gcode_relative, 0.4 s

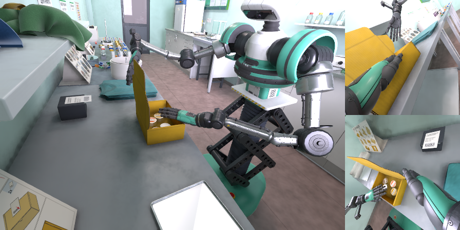R 569 -218 979, -54 72 -44, 80 30 -52, 30, tips 56 104 75, 27 144 97, 4 153 102, -18 145 97, -40 123 85. L 471 28 786, 36 -36 -86, -57 64 -51, 30, tips 55 -104 75, 27 -144 97, 4 -153 102, -18 -145 97, -40 -123 85. Base. Camera 733 662 1244, -31 -81 -50, -95 32 7

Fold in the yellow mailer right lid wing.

T1 G91 G1 X0.0 Y0.0 Z0.0 A0.0 B0.0 C0.0 S29.5
T2 G91 G1 X0.6 Y0.0 Z-1.2 A0.0 B0.0 C0.0 S29.8
